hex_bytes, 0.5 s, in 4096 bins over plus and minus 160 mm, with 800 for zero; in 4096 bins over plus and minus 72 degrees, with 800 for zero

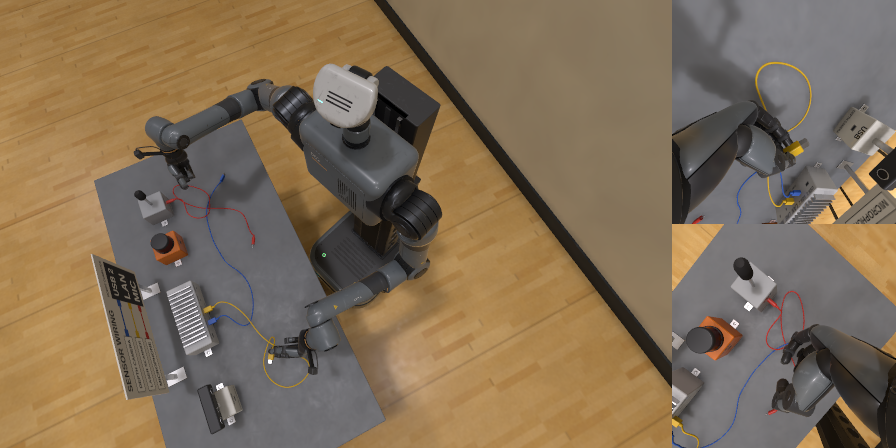R -547 1076 549, 29 63 -72, -37 77 52, 12, tips 17 26 108, 26 65 109, 6 44 75, -13 40 67. L -234 1185 31, -98 20 -8, -20 -98 6, 6, tips 17 -33 124, 24 -58 125, 6 -53 125, -14 -42 56. Base. Camera 1287, -3 93 36, 100 4 0

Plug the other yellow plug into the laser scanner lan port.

800800800800800800E0E80080080080080080080080080080080080081E8027FB8078207CEFFF7F38588337FF7DF81A8007DC819800800800800800800
